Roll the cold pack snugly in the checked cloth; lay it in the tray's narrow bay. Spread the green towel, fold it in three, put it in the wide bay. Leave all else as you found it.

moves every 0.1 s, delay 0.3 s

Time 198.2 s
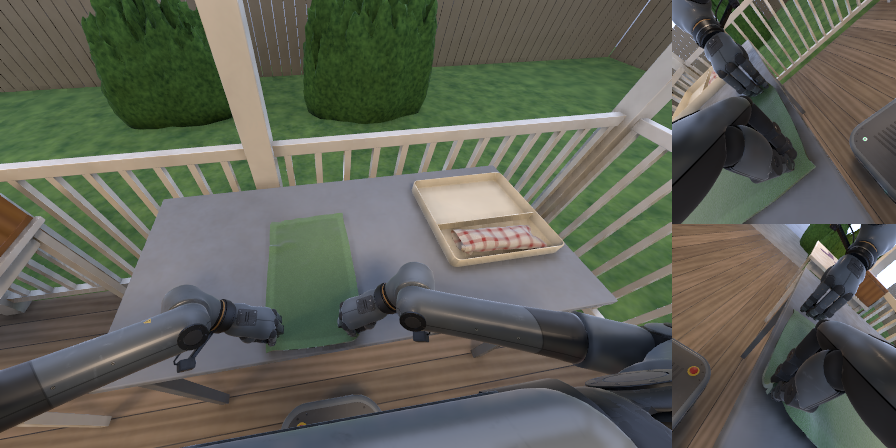C550 R513660298495600499401495488000t515536624i524549624m506550625r487547621e615589266 L459660293505600501401505488000t515457623i524449625m506449625r487448621e378576234 E492550

Lt502499499i500501500m500501500
Lt501500500i500500499m500501500
Lt501498499
hold
Li500501500m500501499
L499500500500500501500t501501500i500499501m500498500r500498500
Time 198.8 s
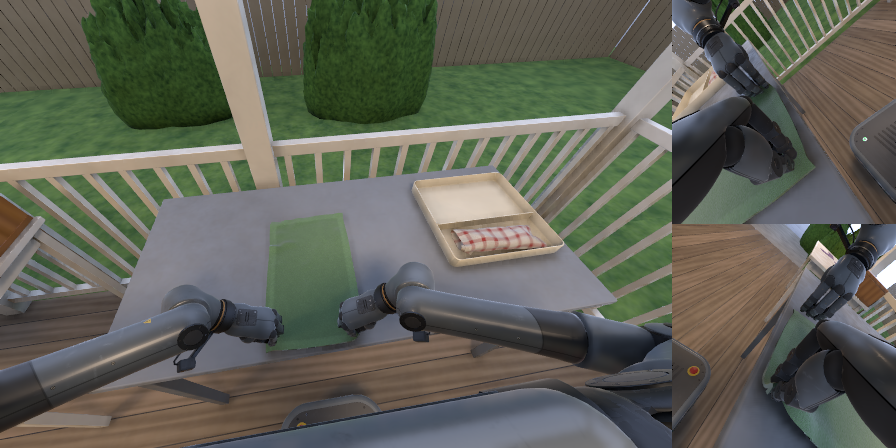C550 R513660298495600499401495488000t515536624i524549624m506550625r487547621e615589266 L459660293505600501401505488000t515458623i524448625m506448625r487448621e378576234 E492550

L498501500500500502500t501502500m500498500
L498501499499500502500t500509500i501491500m500492500r499492500
L498501499499500502500t500515500i501484501m500487500r499492499
Lt500518500i502482500m500483500r499488500
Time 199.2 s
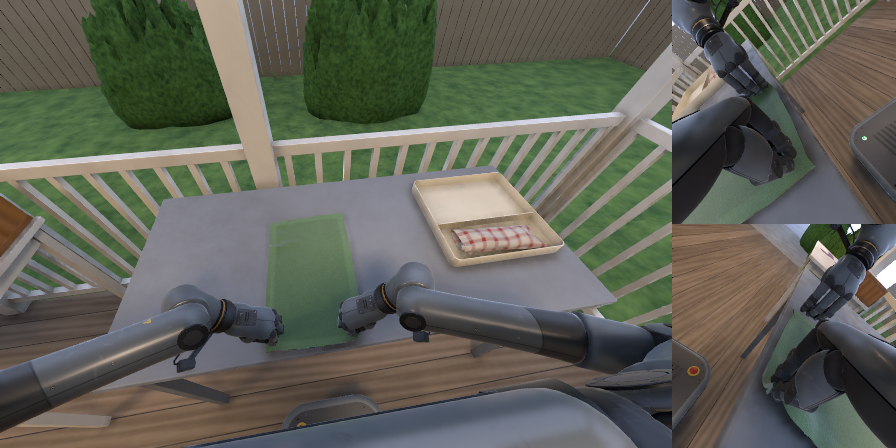C550 R513660298495600499401495488000t515536624i524549624m506550625r487547621e616589266 L458660293504600501401504488000t516458623i524447625m506447625r487448621e378576234 E492550

Lt500517501i501485500m500485500r499486500
Lt501510500i501492499m500490500
Lr499491500
Lt501501500
